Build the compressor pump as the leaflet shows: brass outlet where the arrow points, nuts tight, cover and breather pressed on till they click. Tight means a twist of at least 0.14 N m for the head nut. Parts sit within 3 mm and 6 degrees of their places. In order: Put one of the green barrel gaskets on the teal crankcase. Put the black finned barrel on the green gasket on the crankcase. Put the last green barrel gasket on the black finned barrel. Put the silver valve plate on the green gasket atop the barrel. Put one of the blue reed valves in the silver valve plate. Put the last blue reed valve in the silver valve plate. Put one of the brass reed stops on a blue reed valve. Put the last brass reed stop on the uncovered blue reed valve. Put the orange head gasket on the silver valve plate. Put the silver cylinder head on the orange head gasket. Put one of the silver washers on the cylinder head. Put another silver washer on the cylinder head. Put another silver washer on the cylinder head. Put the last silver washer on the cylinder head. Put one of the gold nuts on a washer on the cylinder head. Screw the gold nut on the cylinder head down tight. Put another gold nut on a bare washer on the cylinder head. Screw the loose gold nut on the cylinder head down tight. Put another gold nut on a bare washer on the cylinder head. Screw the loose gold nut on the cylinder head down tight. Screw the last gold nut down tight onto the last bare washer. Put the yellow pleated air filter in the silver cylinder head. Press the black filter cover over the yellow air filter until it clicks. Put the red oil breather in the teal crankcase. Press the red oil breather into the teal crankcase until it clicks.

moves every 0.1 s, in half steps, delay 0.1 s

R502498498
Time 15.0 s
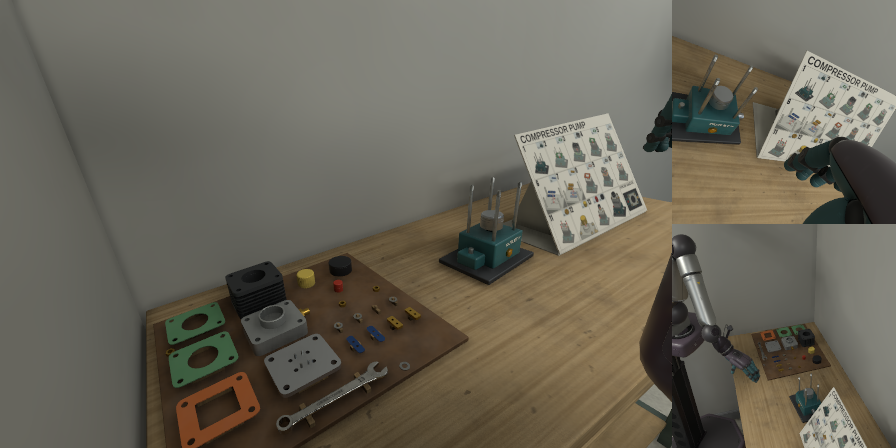C523 R613531354500600500504500600096t515488623i521606624m504606625r487607622l472604602e579408291

R500498498
R498500502499498496500
R496500511500492490500
R492500520498486480500
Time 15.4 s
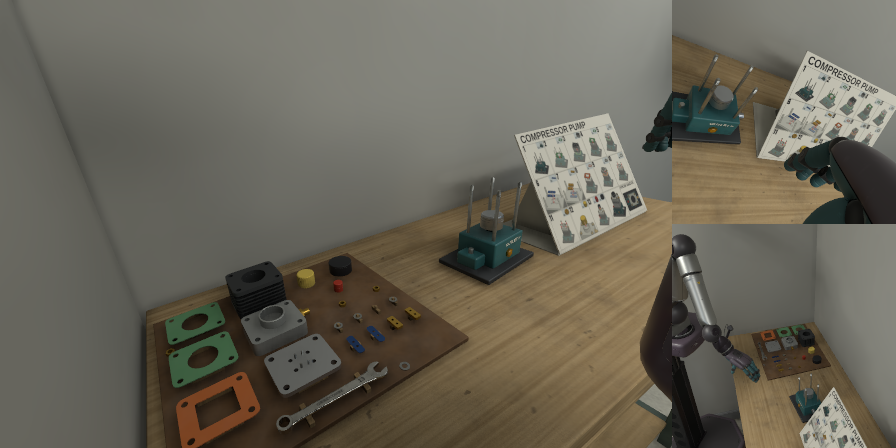C523 R612531355501600500504500600096t515488623i521606624m504606625r487607622l472604602e579407291

R485496532498480472500
R476494540496474464500
R470490550494468456500
R462484558495464450500e474500504
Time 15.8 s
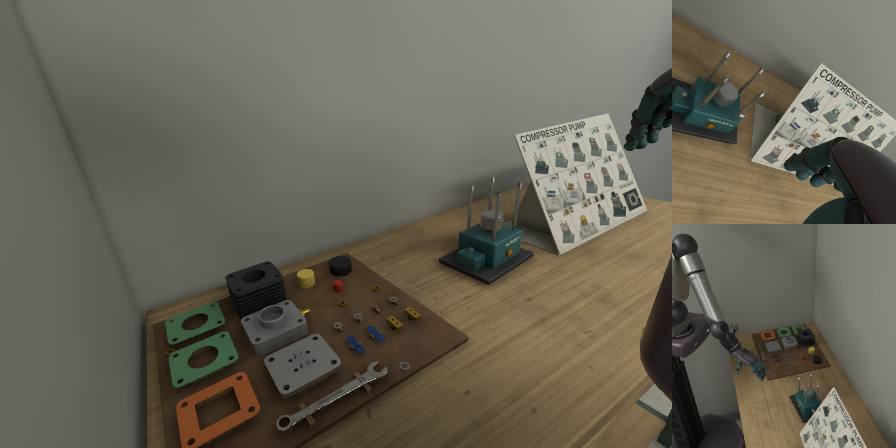C523 R610531361518598499492503600096t515488623i521606624m504606625r487607622l472604602e576408292

R449476565493460442500e472500502
R433468568494456438500e467500499
R419458567493452432500e461502498
R402446565493452430500
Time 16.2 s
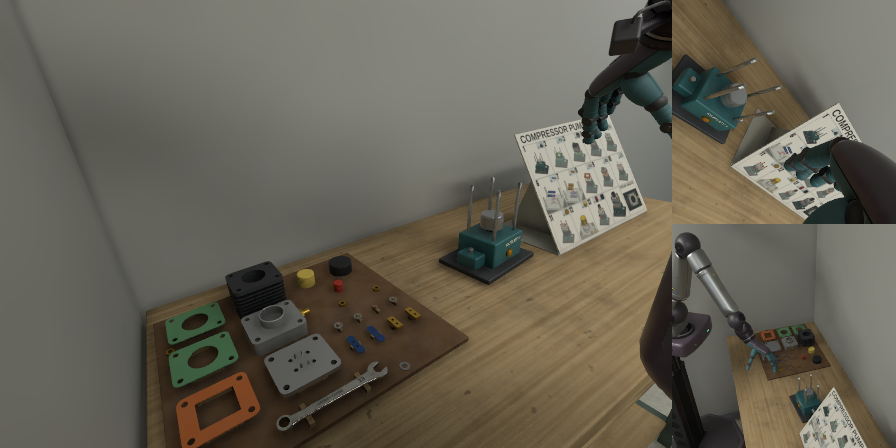C523 R603527372549587503471514595096t515488623i521606624m504606625r487607622l472604602e571408292

R385436556492452426500
R369426545491452424500
R353418528491452422500
R342408510489456424500
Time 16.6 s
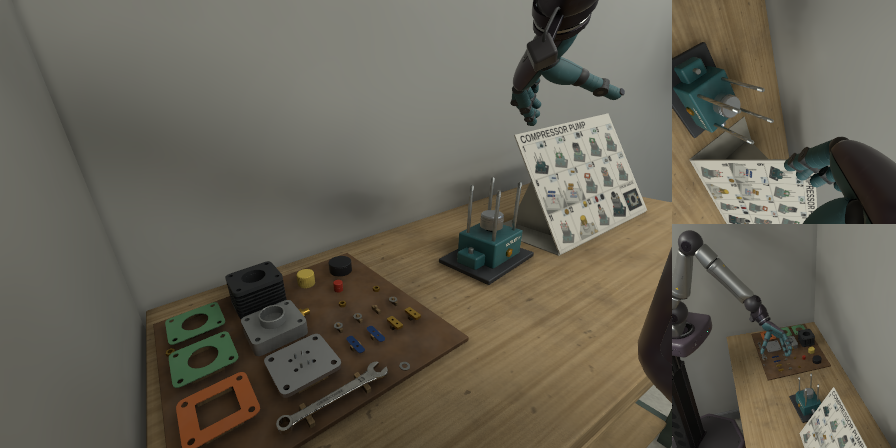C523 R584515383579559517456535583096t515488623i521606624m504606625r487607622l472604602e564408292

R351390492494478446500
R394372482504514491500
R445362481515548540500e534478450
R479362480522566573500e555474443
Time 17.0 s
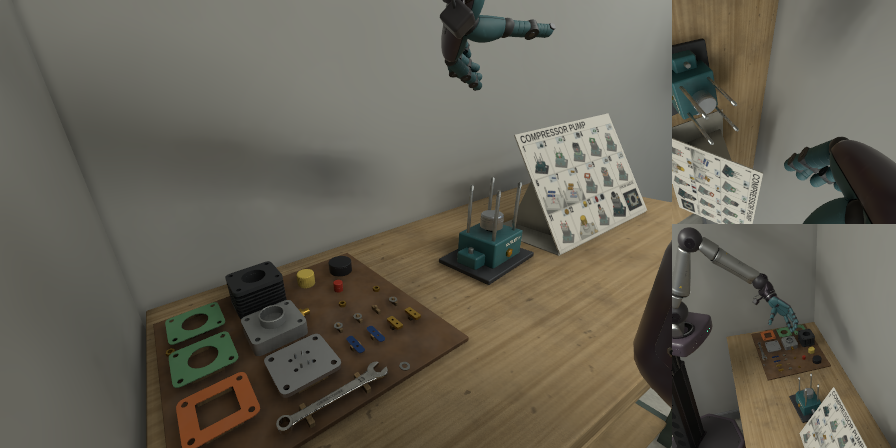C523 R561495383589539523459547578096t515488623i521606624m504606625r487607622l472604602e558407287

R487362480523570587500e558476438
R478362476519562588500e547480434
R465362471517552584500e539484436
R458362466513542579500e533488437
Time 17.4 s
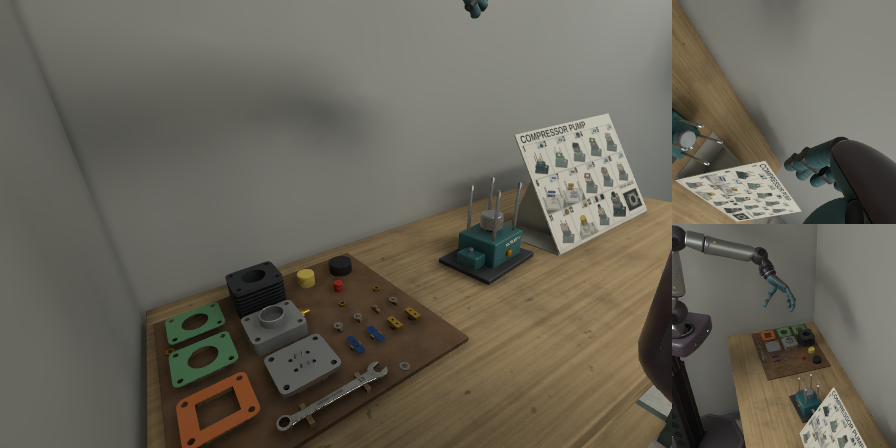C523 R557474379565576500477520595096t515488623i521606624m504606625r487607622l472604602e567403277

R455366463512534573500
R456372460508528566500
R456382459507520558500
R458394460507514550500
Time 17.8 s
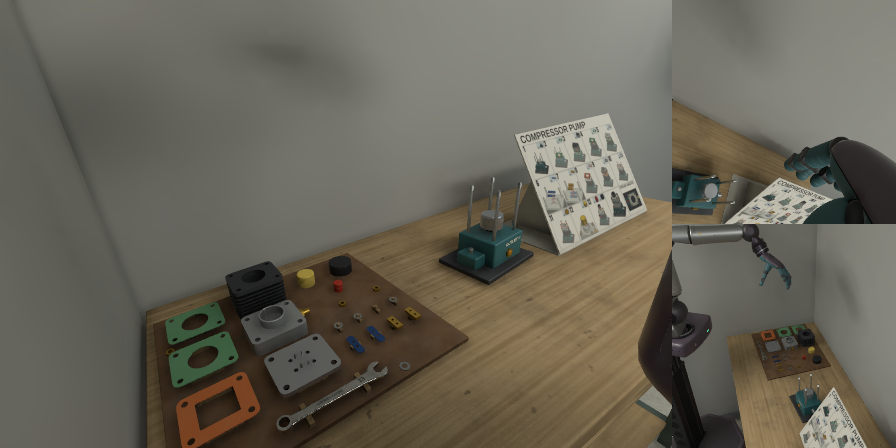C523 R547452373528596497491506599096t515488623i521606624m504606625r487607622l472604602e572401266

R463410463505510540500
R473426469505506532500
R480446476503504522500
R491466486501502514500
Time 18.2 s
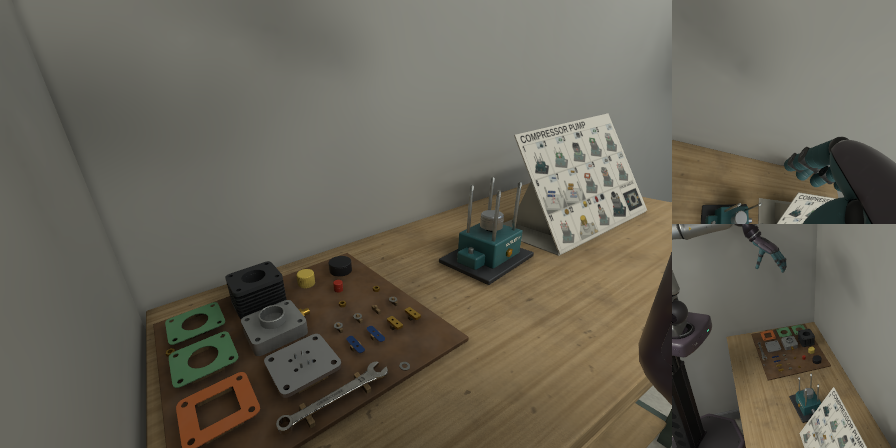C523 R540437367505600500496501600096t515488623i521606624m504606625r487607622l472604602e573401259

R496484491
hold
hold
hold
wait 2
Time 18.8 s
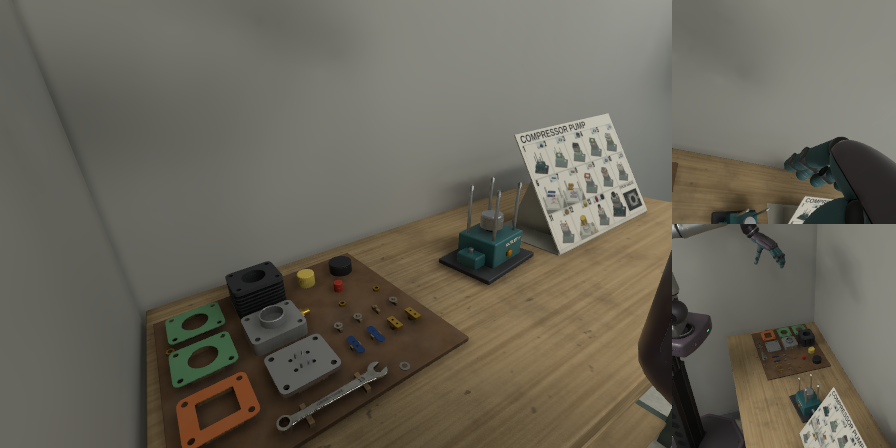C523 R538434366500600500497500600096t515488623i521606624m504606625r487607622l472604602e573401257

R505500497
hold
R505498497
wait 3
B500500501
B500499509
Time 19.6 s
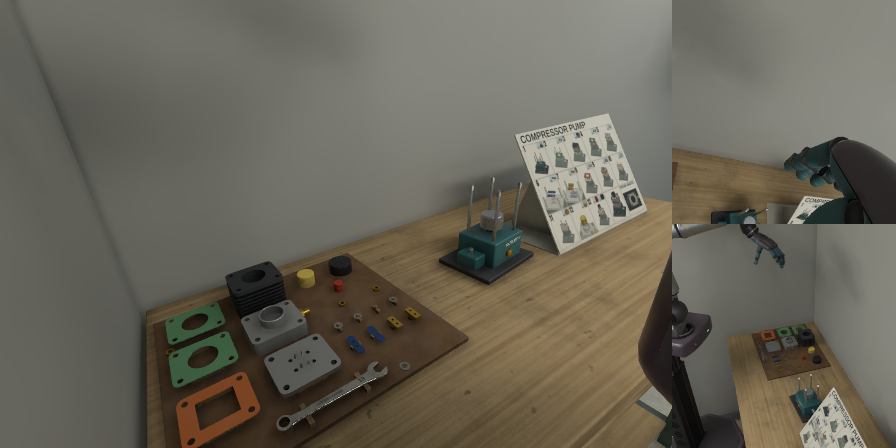C523 R538434366500600500497500600096t515488623i521606624m504606625r487607622l472604602e573401257

B500498522
B499496537
B499494550
B499493562
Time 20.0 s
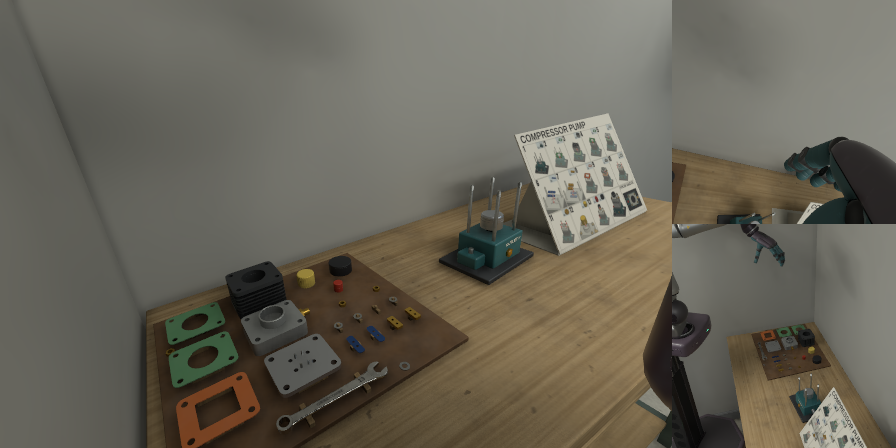C523 R532434364500600500491500600096t515488623i521606624m504606625r487607622l472604602e573401257

R505498497 B500492571
B499491576
B499491577
B499492576
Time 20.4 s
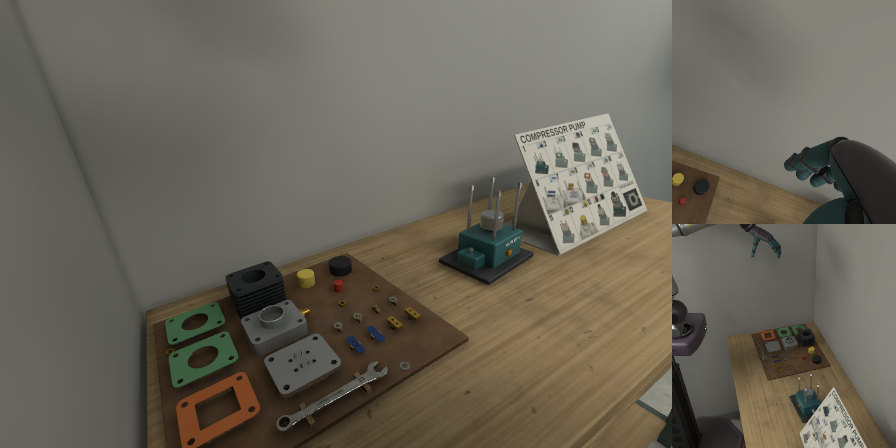C523 R513434353500600500472500596096t515488623i521606624m504606625r487607622l472604602e574401257

B500492572
B500493565
B499494554
B499495541
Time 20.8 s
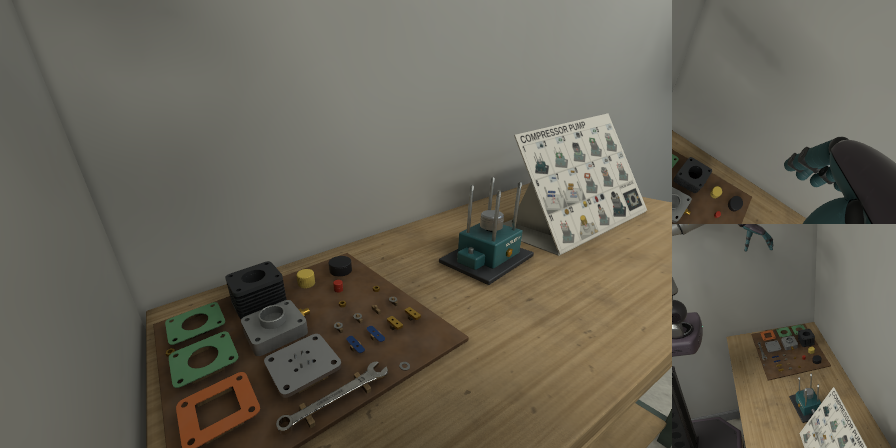C523 R495434338501600500453500588096t515488623i521606624m504606625r487607622l472604602e574401256

B499497526
B500499512
hold
hold
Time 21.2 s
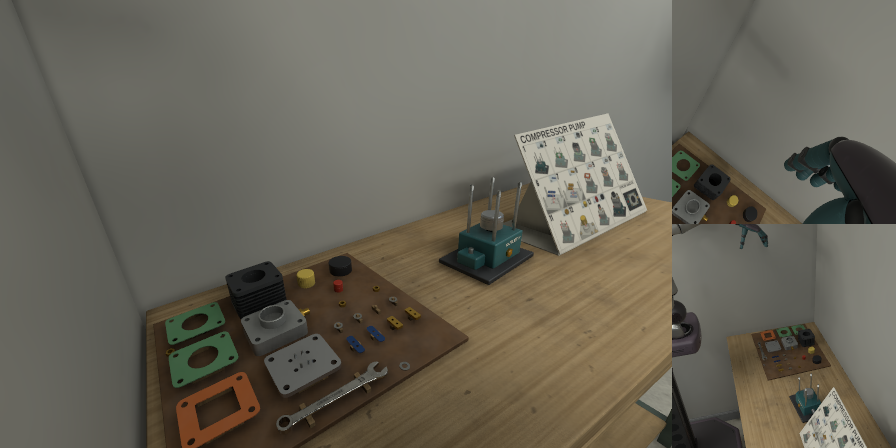C523 R489434331501600500445500584096t515488623i521606624m504606625r487607622l472604602e575401256

hold
hold
hold
R504502499
R504510499e500512500
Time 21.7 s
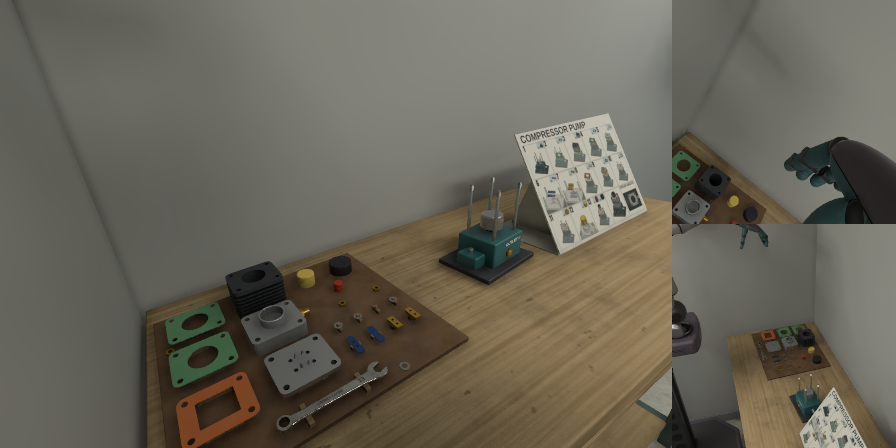C523 R489434331500600500446500584096t515488623i521606624m504606625r487607622l472604602e575401256

R504522499e500524500
R504532499e500536500
R502540500e500544500
R502550500e500548500
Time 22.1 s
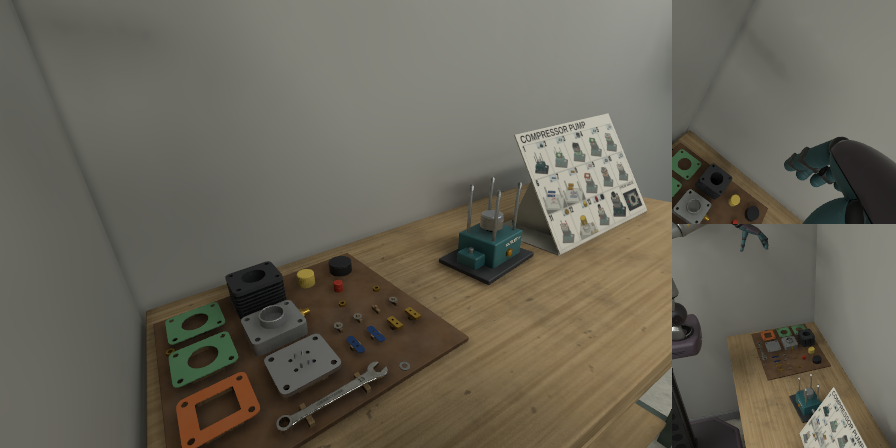C523 R489438331500600500446500584096t515488623i521606624m504606625r487607622l472604602e575404256

R504560499e502552500
R504562499e502552498
R504558499e502552498
R504552501e500552500
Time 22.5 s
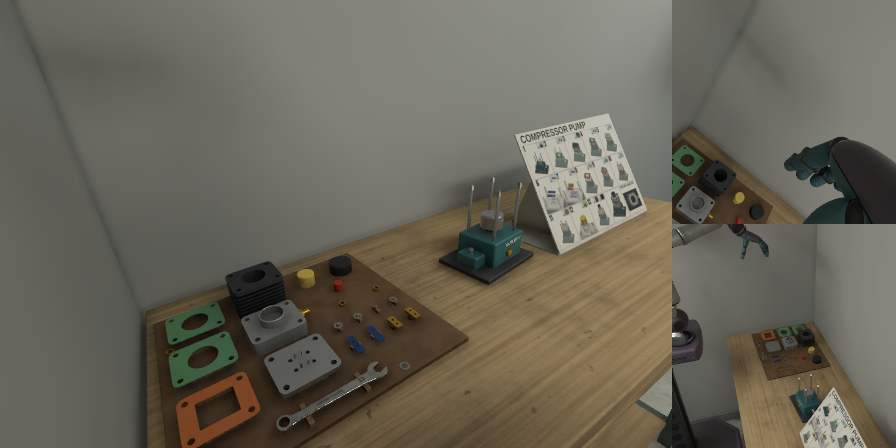C523 R489448331500600500445500584096t515488623i521606624m504606625r487607622l472604602e575413256

R504550501e500552500
R504550499e500552500
R504554499e500552500
R504552499e500552500
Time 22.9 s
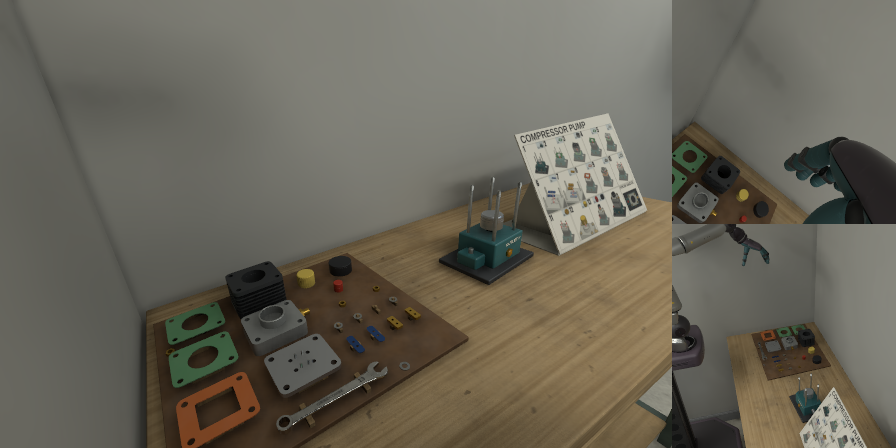C523 R489457331500600500446500584096t515488623i521606624m504606625r487607622l472604602e575421256

R504550499e500552500
R504550499e500552500
R504550499e500552500
R502550500e500552500
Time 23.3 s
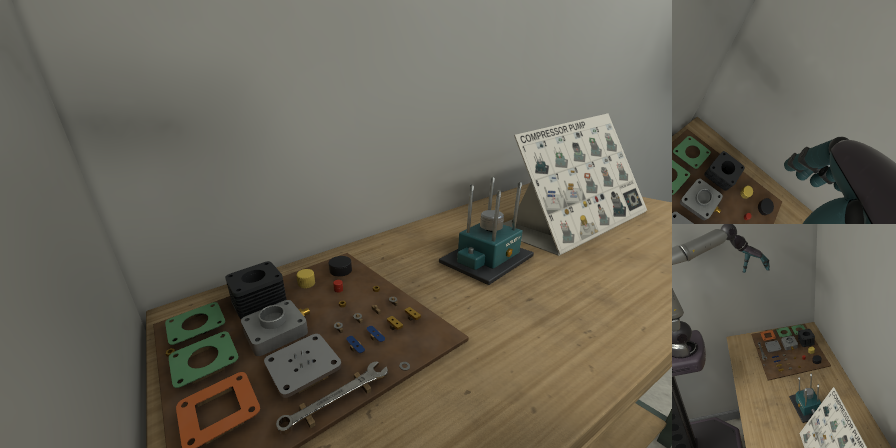C523 R489466331500600500446500584096t515488623i521606624m504606625r487607622l472604602e575430256

R502552500e500552500
R502550500e500552500
R504550499e500552500
R504550499e500552500
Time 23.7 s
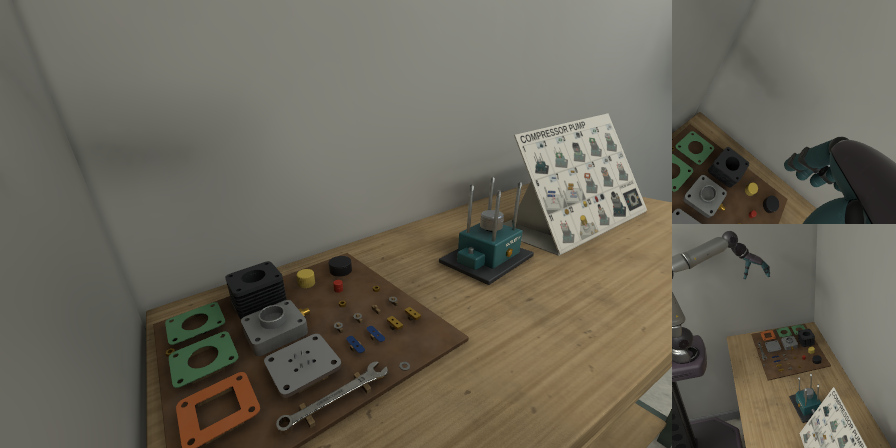C523 R489476331500600500446500584096t515488623i521606624m504606625r487607622l472604602e575441256

R504550499e500552500
R504552499e500552500
R504548499e500552500
R504550499e500552500
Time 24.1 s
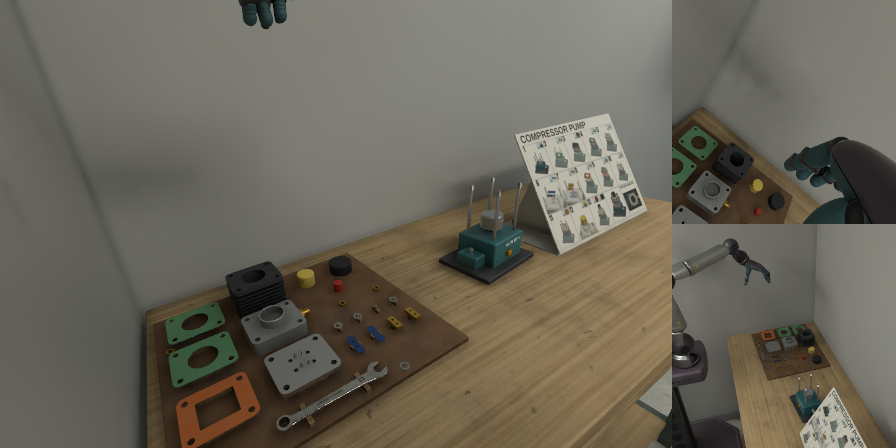C523 R489485331500600500446500584096t515488623i521606624m504606625r487607622l472604602e575450256

R502548500e500552500
R502552500e500552500
R502552502e500552500
R504552501e500552500
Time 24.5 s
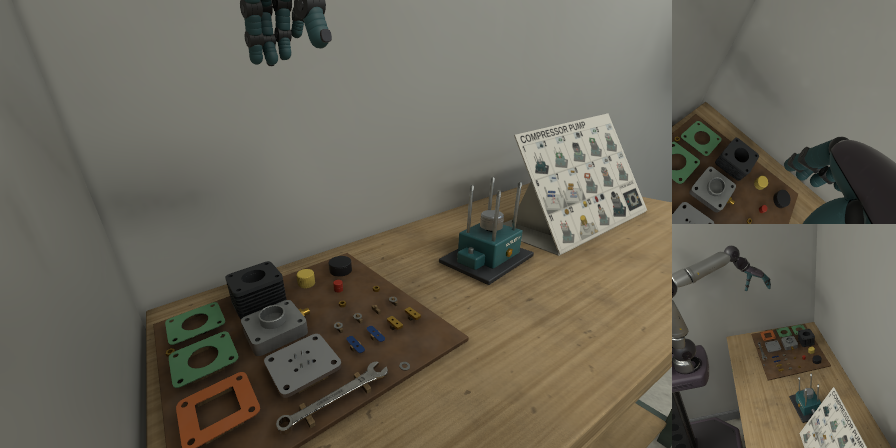C523 R489493331500600500446500584096t515488623i521606624m504606625r487607622l472604602e575457256

R504550499e500552500
R504550499e500552500
R502548500e500552500
R502544500e498552502
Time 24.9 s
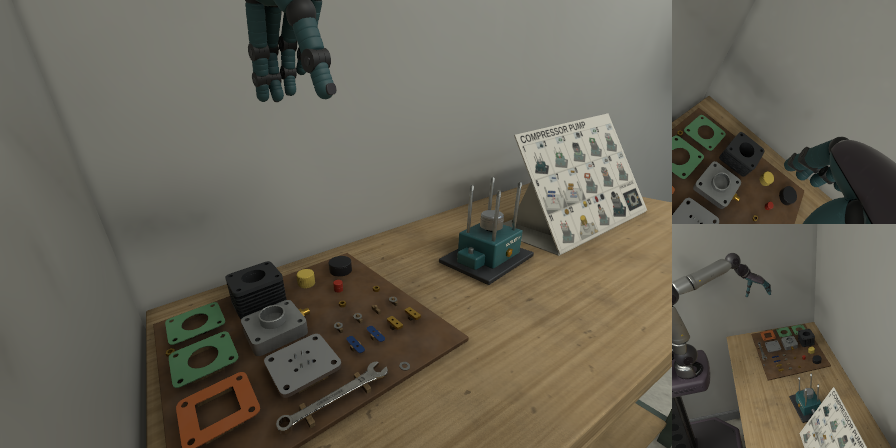C523 R489502331500600500446500584096t515488623i521606624m504606625r487607622l472604602e575466256

R502536500e498552502
R504528499e498540502
R504516499e498524500
hold
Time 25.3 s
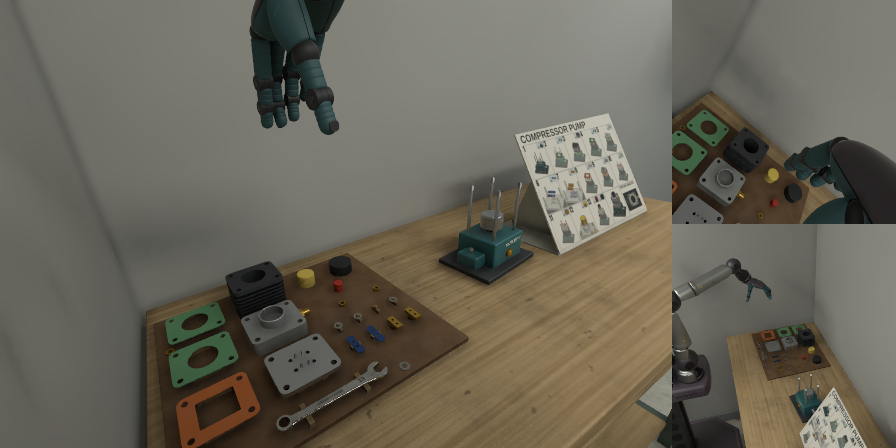C523 R489508331501600500446500584096t515488623i521606624m504606625r487607622l472604602e575474256

hold
hold
hold
R483532508r500497500l500498501
R463564516t500510503i500495502m500497501
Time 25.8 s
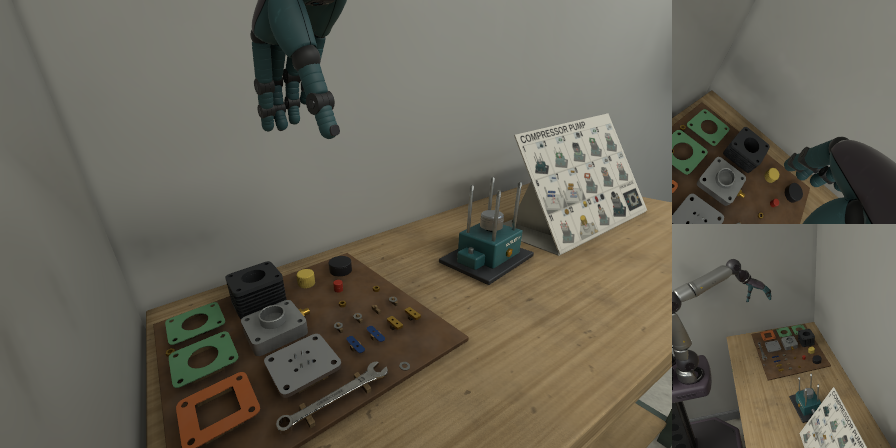C523 R489508331501600500446500584096t515488623i521606624m504606625r487607622l472604602e575475256

R446594524500502500500t500503501i500497501m500497500
R438602526t500515503i500492502m500495500
R438606526t500497499i500501499m500499499
R436606524i500502500
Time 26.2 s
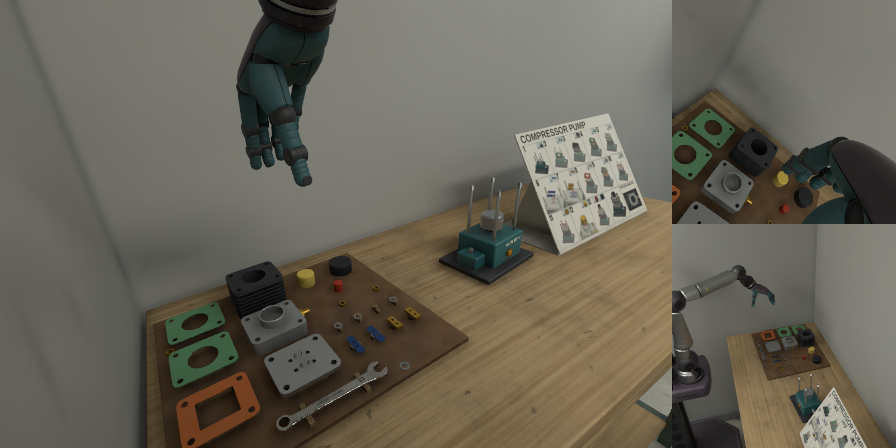C523 R480523335501600500446501584087t515498626i521599626m504602625r488604622l472602603e568476263

R436608524500502502500i500504499
R436606526m500501500
R438606526
R438606526500502502500
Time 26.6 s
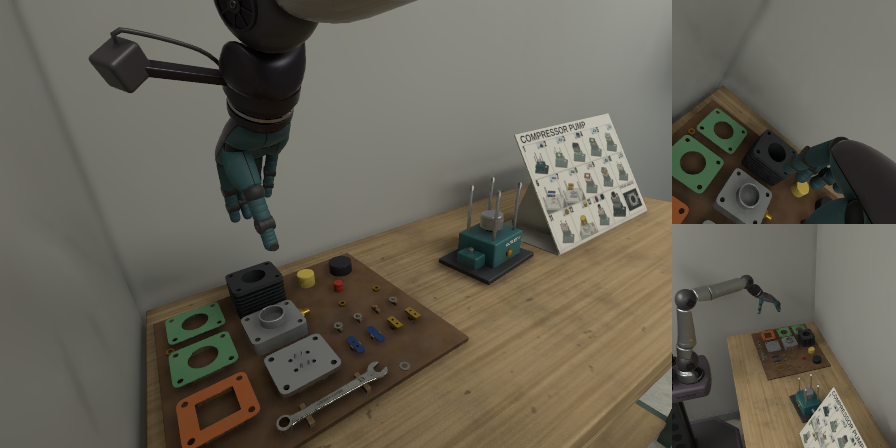C523 R470539339501600500447501585096t515491624i521603625m504603625r488604622l472602603e561477270

R438606526
R438606524
R438606526502502502500
R438606524
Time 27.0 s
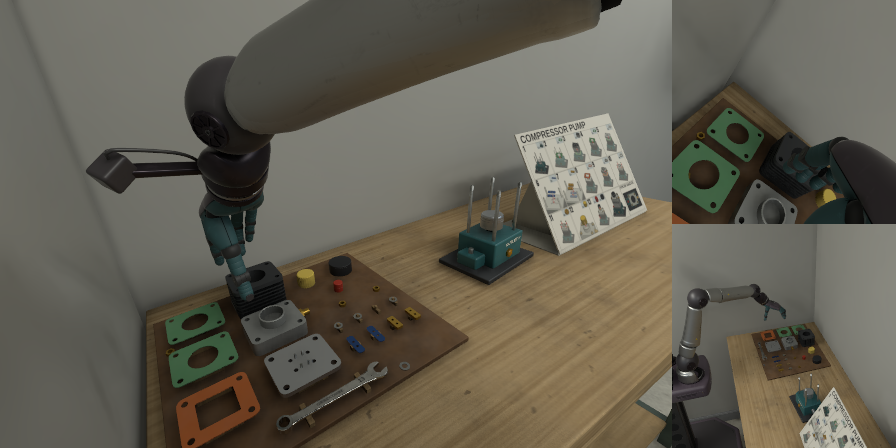C523 R457560344500600499448501585096t515491624i521603625m504604625r488604622l472602603e546483280

R440602524
R446592522500502500500
R465562516
R483530508
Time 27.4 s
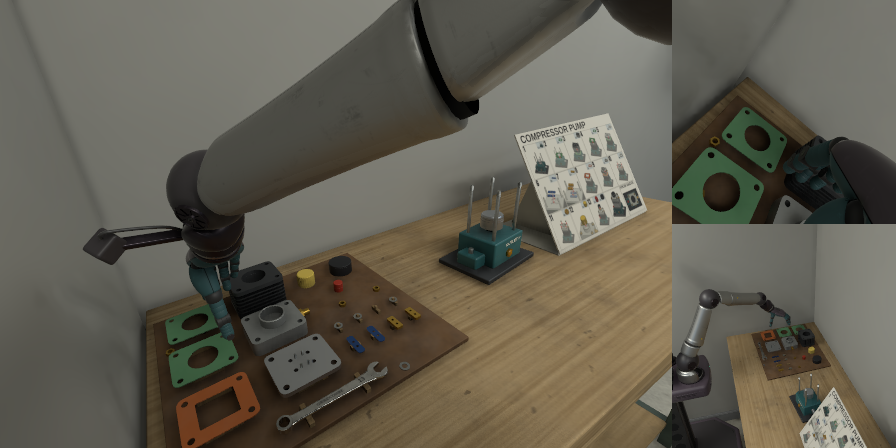C523 R448575348500600500448500586096t515491624i521603625m504604625r488604622l472602603e536489285

hold
hold
hold
hold
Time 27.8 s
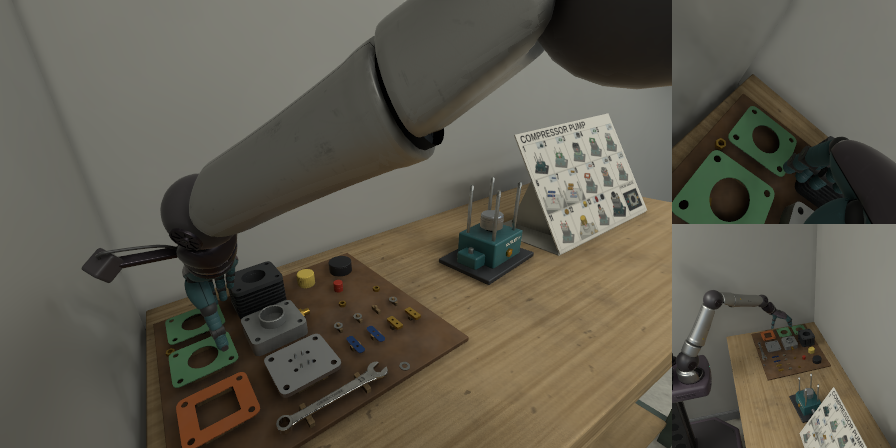C523 R446579349500600500449500586096t515491624i521603625m504604625r488604622l472602603e533492287

hold
hold
hold
R502496500
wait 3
R495516507500500502500
R487536515
R480552523
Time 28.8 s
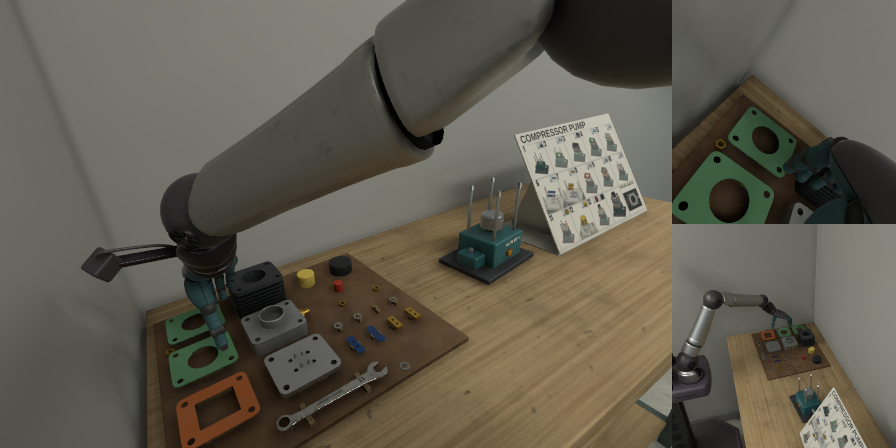C523 R445580350500600500449500586096t515491624i521603625m504604625r488604622l472602603e533492287

R479556525
R486552520
R492548512
R497544505
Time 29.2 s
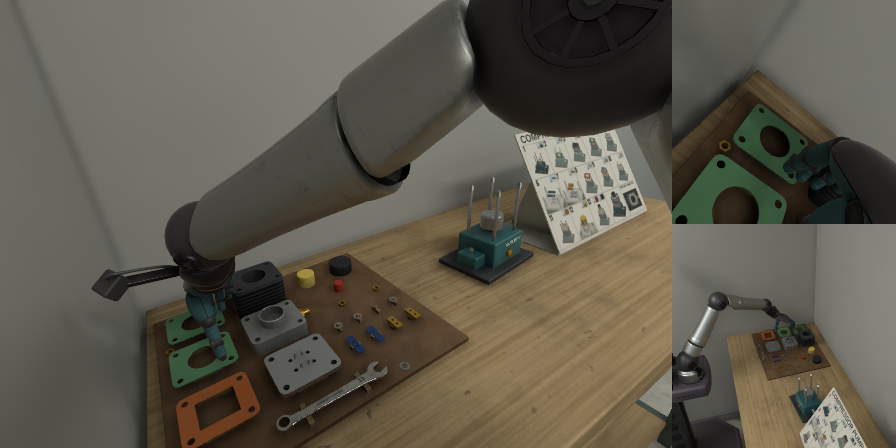C523 R441590354500600500449500586096t515491624i521603625m504604625r488604622l472602603e526498291

R500540500
R502534500
R504526499
R504516499
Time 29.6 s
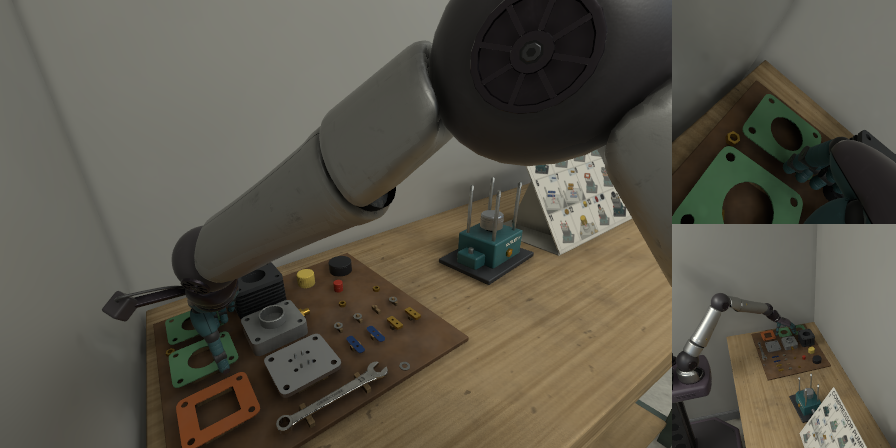C523 R441596354500600500449500586096t515491624i521603625m504604625r488604622l472602603e524500292

hold
hold
R502498500
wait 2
Rt500507500i500493500m500494500r500495500l500493503
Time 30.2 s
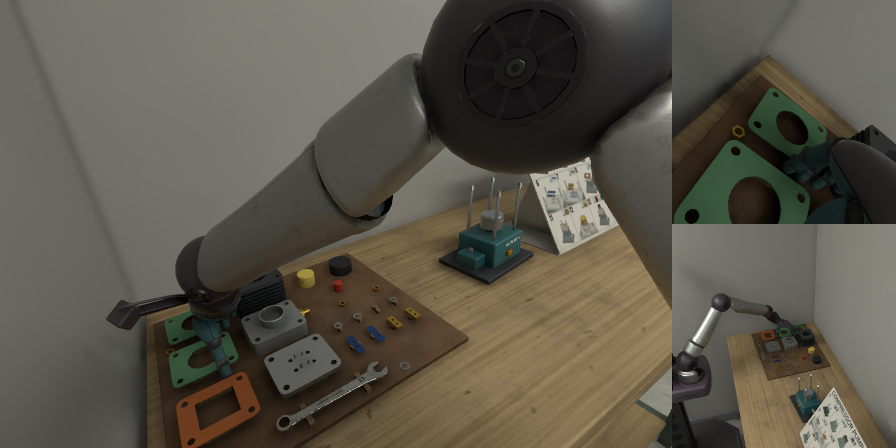C523 R441598354500600500449500586096t515491624i521603625m504604625r488604622l472602603e523501292

hold
Rt500506500i500495500m500494500r500495500
Rt500503500m500498500r500495500
R502494500i500498500m500497500l500501500
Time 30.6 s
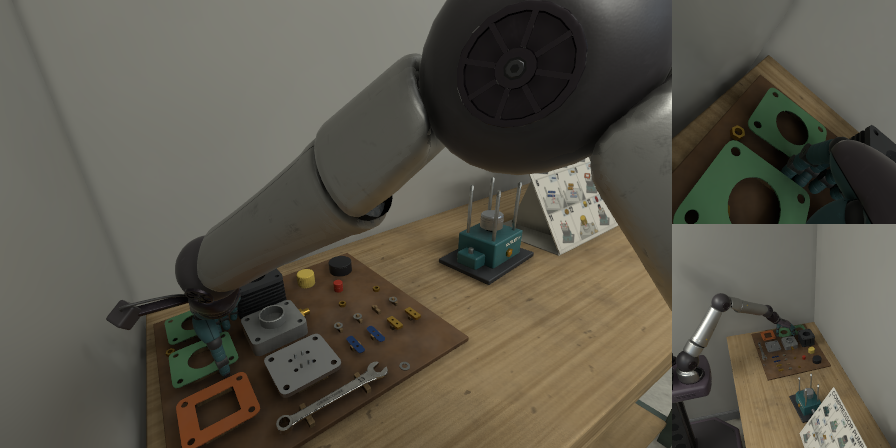C523 R441598354500600500449500586084t515498624i521596625m504597625r488598622l472596606e523501292

R502490500
R502480500
R504472499l501499501
R503472497
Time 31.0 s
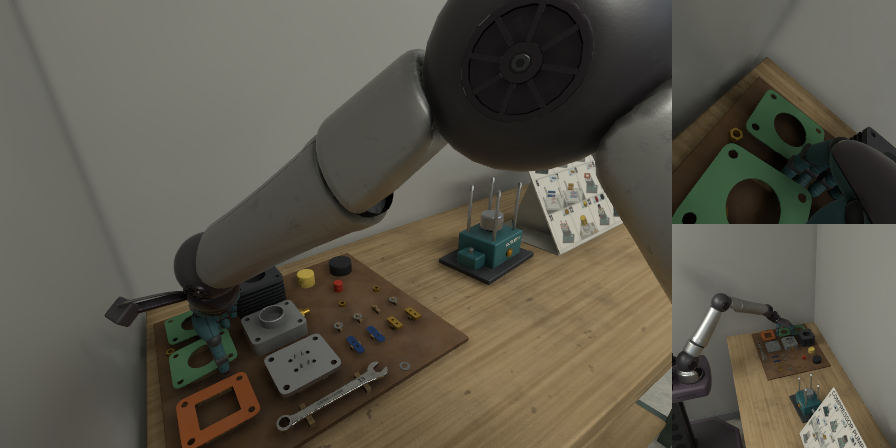C523 R441596354500600500449500586082t515498624i521595625m504595625r488595622l472597606e524500292

R503480497t500502501i500498501
R502492498
hold
Ri500498500
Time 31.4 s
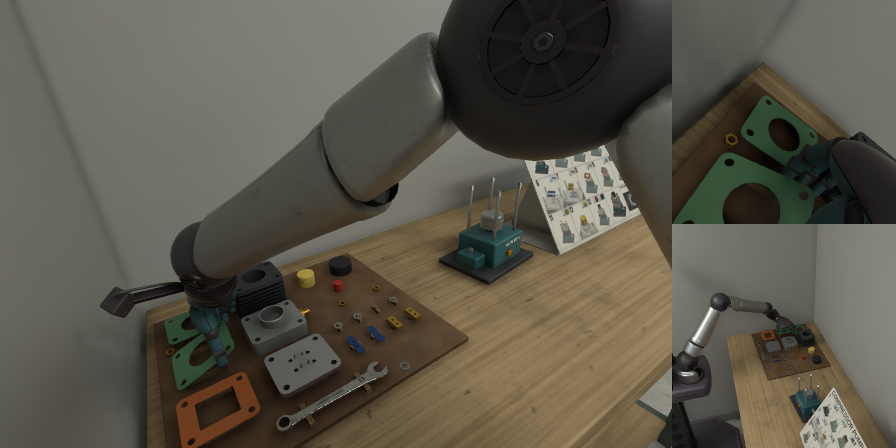C523 R441594354500600500449500586081t515498625i521595626m504595625r488595622l473596607e524499291

Rt500504500i500499500m500499500r500495500l500496502
R502500500t500506500i500498500m500498500
R502508500
R502518500i500495500m500498500r500497500l500498501
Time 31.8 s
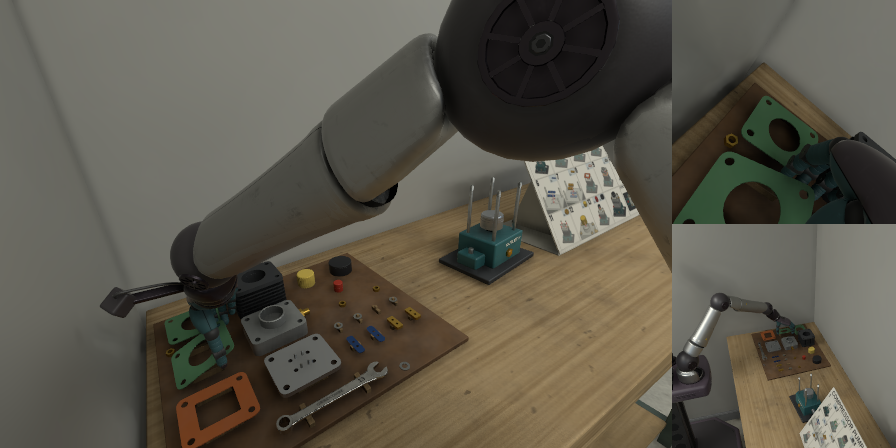C523 R441594354500600500449500586079t515500624i521596625m504594625r488591622l473592608e524499291

R504522499t500503500i500496500m500498500l500498501
R504522499
Rt500503501i500498501
Rt500502501
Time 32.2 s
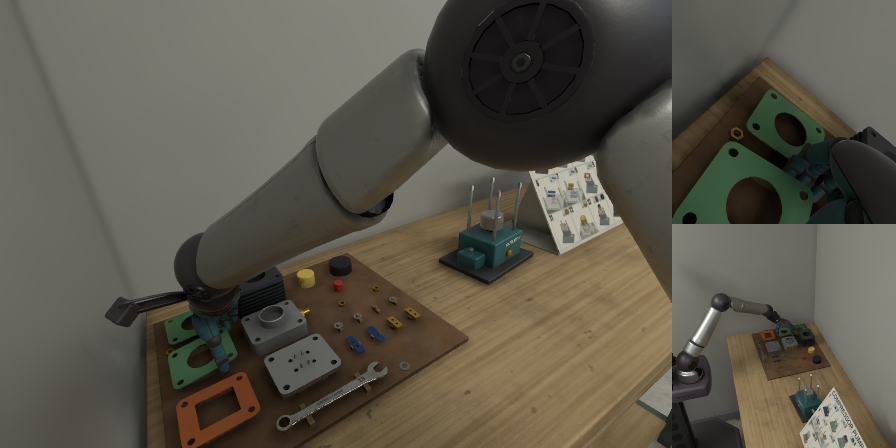C523 R441598354500600500449500586079t515500624i521595625m504592625r488588622l473590609e523501292

hold
Rm500500501
Rt501504500i500497500
Rt501506500m500499500
R502498500t500503500i500498500
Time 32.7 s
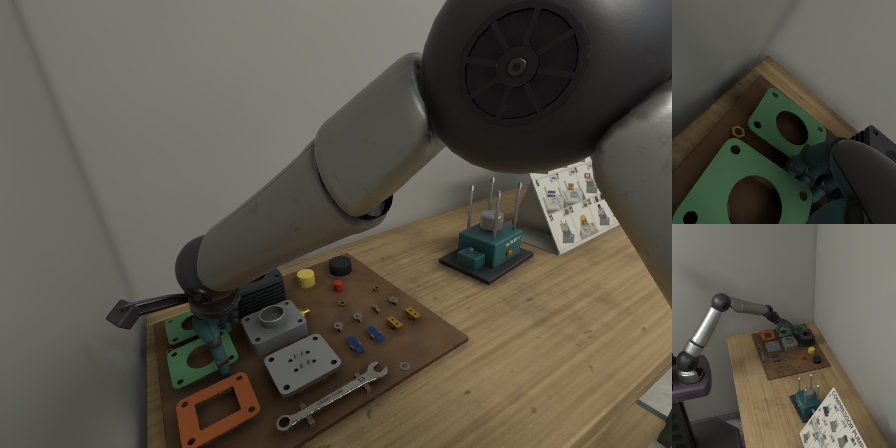C523 R441598354500600500449500586079t515499625i521594626m504593626r488588622l473590609e523501292

Rt500499500i500500501m500500499
Rt500497500i500502500m500503500r500502500l500502499
Rt500495500i500504500m500505500r500505500l500504498
Ri500504500
